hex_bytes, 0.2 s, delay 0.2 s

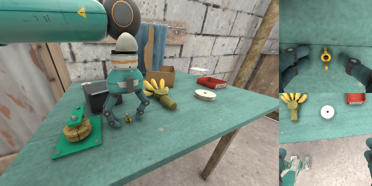R 340 -125 171, -12 91 41, 95 -1 31, 126, tips 0 -75 146, 12 74 147, -12 74 147. L -34 186 219, 0 100 1, 93 0 36, 48, tips 0 30 145, 12 -34 146, -12 -35 146. Base. Head -15 26. Camera 202, 0 43 90, 100 0 0

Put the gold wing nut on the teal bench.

8008008008008008000008008008008008008008008008008077F06EC800800800D4C8007CD7F48008417F58008357F6800800800800800
